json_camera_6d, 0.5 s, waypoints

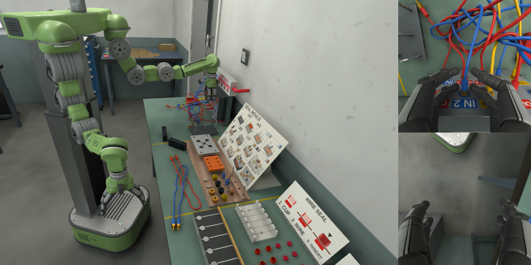R -288 272 867, -6 85 52, 93 -14 33, 126, tips 18 -74 147, 18 74 147, -18 74 147, -18 -74 147. L 71 -233 1558, -6 85 53, -26 -52 81, 20, tips 19 19 147, 18 -17 147, -18 -18 147, -18 18 147. Base. Camera 756, 6 -85 -52
{"right": {"position": [-0.288, 0.272, 0.867], "rotation": [-0.355, -0.509, 0.785, 0.933, -0.136, 0.334], "gripper": 0.126, "thumb": [0.018, -0.074, 0.147], "index": [0.018, 0.074, 0.147], "middle": [-0.018, 0.074, 0.147], "ring": [-0.018, -0.074, 0.147]}, "left": {"position": [0.071, -0.233, 1.558], "rotation": [-0.965, 0.085, -0.248, -0.255, -0.522, 0.814], "gripper": 0.020, "thumb": [0.019, 0.019, 0.147], "index": [0.018, -0.017, 0.147], "middle": [-0.018, -0.018, 0.147], "ring": [-0.018, 0.018, 0.147]}, "base": [0.000, 0.000, 0.000]}

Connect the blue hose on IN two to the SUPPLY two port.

{"right": {"position": [-0.288, 0.272, 0.867], "rotation": [-0.355, -0.509, 0.784, 0.933, -0.136, 0.334], "gripper": 0.126, "thumb": [0.018, -0.074, 0.147], "index": [0.018, 0.074, 0.147], "middle": [-0.018, 0.074, 0.147], "ring": [-0.018, -0.074, 0.147]}, "left": {"position": [0.058, -0.250, 1.543], "rotation": [-0.960, 0.091, -0.264, -0.272, -0.521, 0.809], "gripper": 0.023, "thumb": [0.019, 0.019, 0.146], "index": [0.018, -0.020, 0.146], "middle": [-0.018, -0.020, 0.147], "ring": [-0.018, 0.020, 0.147]}, "base": [0.000, 0.000, 0.000]}
